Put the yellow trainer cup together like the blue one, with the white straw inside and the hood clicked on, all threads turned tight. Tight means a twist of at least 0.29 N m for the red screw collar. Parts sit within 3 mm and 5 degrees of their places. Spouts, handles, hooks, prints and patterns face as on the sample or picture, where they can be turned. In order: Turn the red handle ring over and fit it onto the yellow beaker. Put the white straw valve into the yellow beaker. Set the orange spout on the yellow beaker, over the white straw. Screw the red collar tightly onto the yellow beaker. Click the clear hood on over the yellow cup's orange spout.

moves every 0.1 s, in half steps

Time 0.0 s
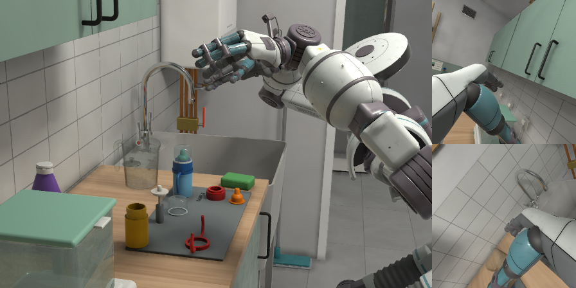C517 R504596742427532439444525579119t521486652i530630654m506630655e560627851 L494556588410542491511543590119t521513652i530370654m506370654e605605539

hold
B500501501
B501505503
B502511506
B504516510
B505521513
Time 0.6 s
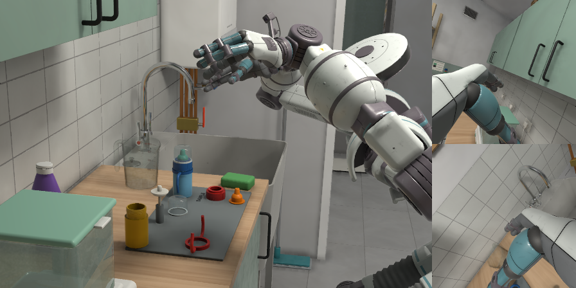C517 R502596736428532438443525578119t521486652i530630654m506630655e556627846 L495556582410542489509543590119t521514652i530370654m506370654e606605535

B505525515
B506529517
B507532519
B507534520
B507535521
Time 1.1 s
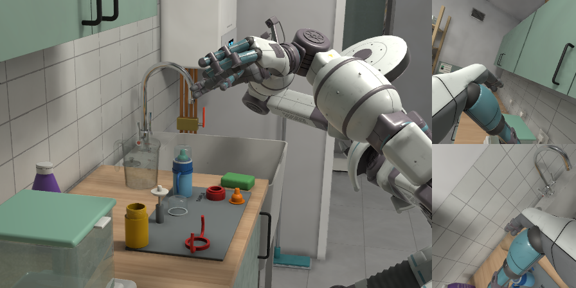C517 R494596710433532433438525574119t521486652i530630654m506630655e541627823 L497556556411542483503543590119t521514652i530370654m506370654e612605517

B507536522
B507537522
B507536521
B507534520
B507531519
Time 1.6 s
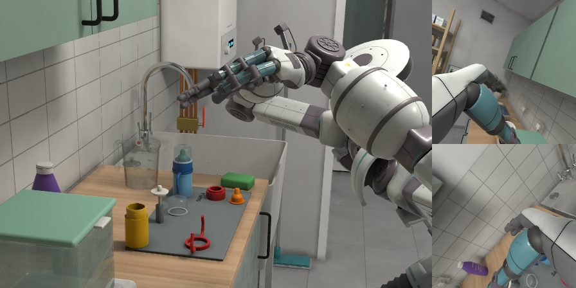C517 R488596677438532428432525569119t521486652i530630654m506630655e525627795 L503556524413542476496543590119t521514652i530370654m506370654e621605495

B506528517
B505524515
B504520512
B503516509
B502511506
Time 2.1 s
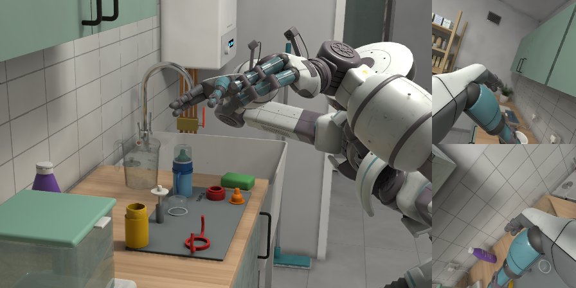C517 R485596657442532425429525566119t521486652i530630654m506630655e516627776 L508556505414542472491543590119t521514652i530370654m506370654e627605481

B501505503
hold
hold
hold
hold
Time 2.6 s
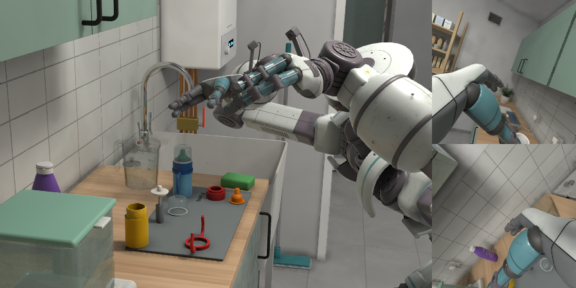C517 R485596655442532425428525565119t521486652i530630654m506630655e515627774 L509556504414542471491543590119t521514652i530370654m506370654e628605480

hold
hold
hold
hold
Ri499500500m500498500
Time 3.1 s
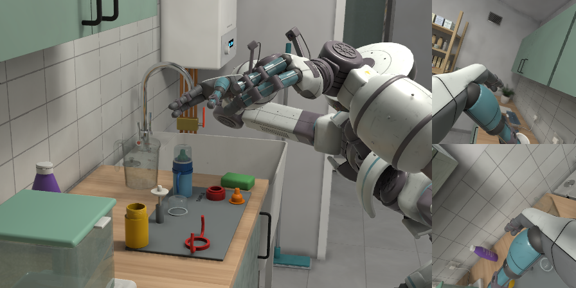C517 R485596655442532425428525565119t521486652i530630654m506630655e515627774 L509556503414542471491543590119t521514652i530370654m506370654e628605480

Ri497500500m500476498
Ri494500500m501446482
Ri493500499m502435454
Rm502454449
Rm502481465
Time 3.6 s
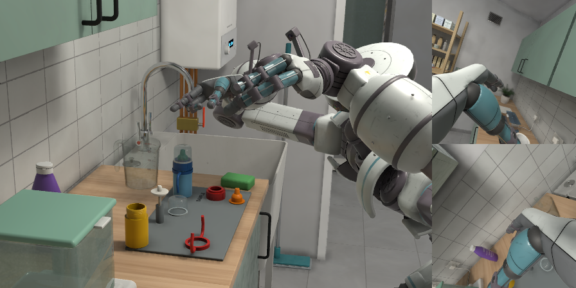C517 R485596655442532425428525565086t521486652i522626654m507559611e515627774 L509556503414542471491543590119t521514652i530370654m506370654e628605480

hold
Rm500498492
Ri499499500m500500494
R500502497500498500500t500503501i500496501m500500496 L497500500501502501500t500497501i500503501m500504500
R498504493501496501500t500507501i500494500 L492498500504506504500t500493501i500507501m500507500
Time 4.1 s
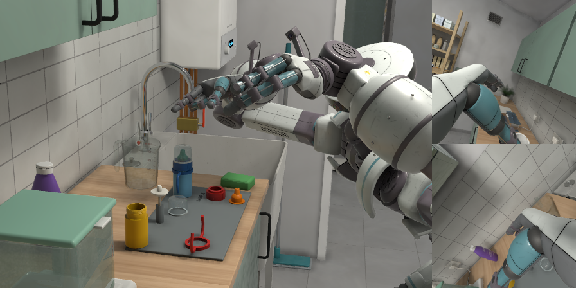C517 R485596655443532424428525565080t521487652i521621655m508554593e515627774 L508556503414542472491543590119t521513652i530371654m506371654e628606480

R496506487501494504500t500510501i500493499 L483496497510512507500t500490501i500510501m500510500
R495508482504490507500t500510501i500493499 L476496496513518510500t500490500i500510500m500510500
R494512477506486508500t500510500i500492499 L469496498516524512500t500490500i500509500m500511500
R493514473506484508500t500510500i500491500 L466496498520528514500t500490500i500510500m500511500
R493516473506484508500t500510500i500490500 L465496499521528515500t500494500i500504500m500505500
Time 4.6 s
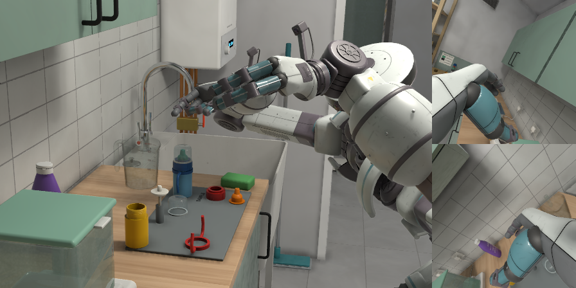C517 R484599649449532420420517558057t522503653i522608655m508554593e515630774 L501555503407536493505530595088t522497653i530388655m506388654e623617478

R493516473506484508500t500510500i500490500 L463496501520528517500t500495500i500503500m500505500
R494516475507484510500t500510500i500490500 L462498505520530517500t500499500i500499500m500501500
R495520473509484508500t500510500i500489500 L463500506521530515500t500490500i500506500m500504500
R497520475509484508500t500510500i501489500 L463500509521530515500t500499500i500500499m500502500
R497522475510486507500t500510500i501489500 L465500510519530515500t499500500i500502500
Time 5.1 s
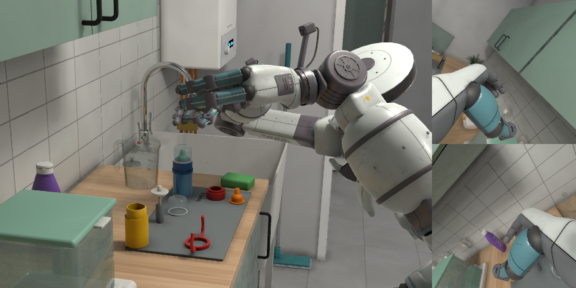C517 R483604641459535416412507546034t522519654i522591655m508554593e516635775 L491553506405521525528513595075t522488653i530393655m506393654e615632477

R498524476511486508500t500510500i501489500 L465502513519530515500t500503500
R501524476513486507500t500510500i500495500 L465504516520530514500t500501500
R501526479514488505500t500510500i500495500 L465506522520530514500i500501500
R503526480514490505500t500503499i500495499 L465508525520530514500
R505528480516490504500t501514496i503482495m500500497 L466512529519530512500
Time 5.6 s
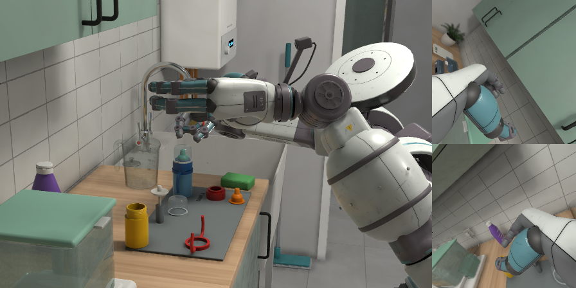C517 R483611635466543417407496536014t522533653i523580655m508554593e515638774 L482554513415502553553503584077t521491653i530393655m506393654e608644478

R505530480517490503500t500502500i500500501m500501500 L468512533519532512500
R507530484517492500500t500503500i500499500m500500501 L468512539519532512500
R508532486517492500500t501513497i502490497m500500498 L468516544519532512500
R510530487517492500500t499499501i499504501m500500501 L471520553517532511500
R510532490518494498500m500500501e494484492 L471524561519532510500
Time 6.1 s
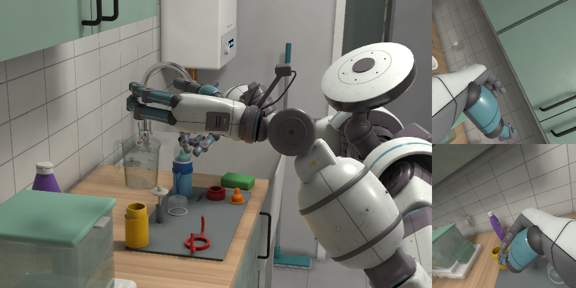C517 R486620631472556422404489527000t522544651i525569652m509554591e513637771 L474557525436483575576497565077t521491653i530393655m506393654e599656480

R510532493520496497500t499492502 L473526568517532508500
R511532494520496497500 L476530577517534508500
R513532496518496495500 L480534587517532505500
R513532496520498494500i500501500 L484538594516530504500
R514532497520498494500 L489538598513528501500
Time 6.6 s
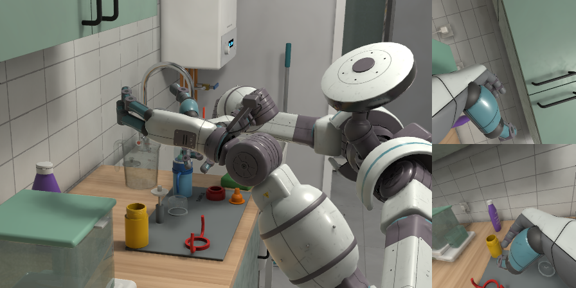C517 R489630630476570433403488522010t521537653i523579655m509555593e511633768 L468565548462467586592494538077t521491653i530393655m506393654e583671488

R514530497518498493500 L494540598513526498500
R513530498517500491500 L499540599511522500500
R511530500518500490500 L501540599510518498500
R508530500518500490500 L504540599510516496500
R507528498518500490500 L509540597508516494500
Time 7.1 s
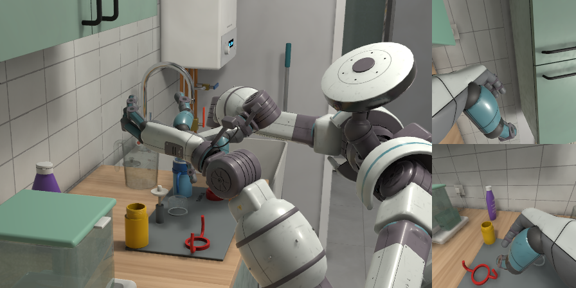C517 R492639630482582445402492520010t521537653i523580655m509554593e507630763 L468575575479458588598490519077t521491653i530393655m506393654e573683497

R507528498518500490500 L510542599507514493500
R506528500518500490500 L513542599507512493500
R506526500515500490500 L514540595506510494500
R506524500515500490500 L514538589504508493500
R504520501513500493500 L514532572503506494500
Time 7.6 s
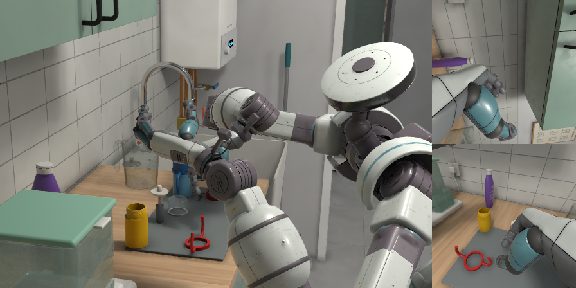C517 R494647631491591459402498519010t521537653i523580655m509554593e504627757 L472586601485453587598483507077t521491653i530393655m506393654e565694508

R503514500508500494500 L509524551501504496500
R503508500 L506512528501502499500
R501504499501502499500 L503504511501502499500
L500502503
hold
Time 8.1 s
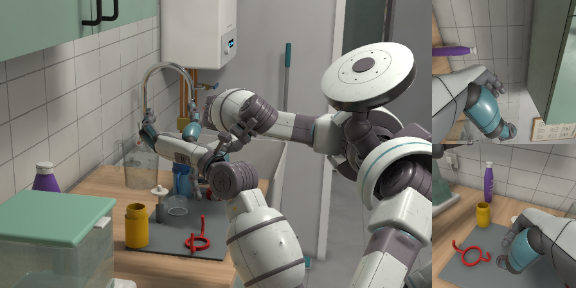C517 R495649631493592463402500520010t521537653i523580655m509554593e503627755 L473589608486452586598481505077t521491653i530393655m506393654e562699514

hold
hold
R497510494
R496522485501498501500
R493538476e491510480
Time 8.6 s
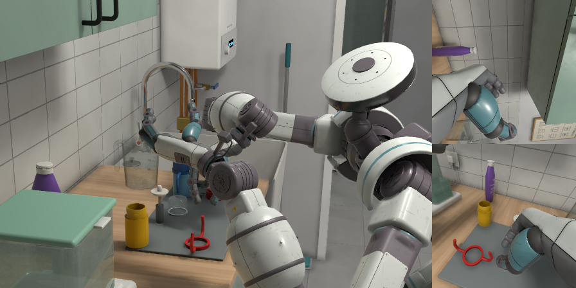C517 R494652629493593463402500519010t521537653i523580655m509554593e503628753 L473589608486452587598481505077t521491653i530393655m506393654e562698513

R492548470t500501500i500497500e488520475
R494546472t500505500i501494500e488524475
R495536476i501494500
R496522485t500504500i501494500
R498512493t500504500i501494500
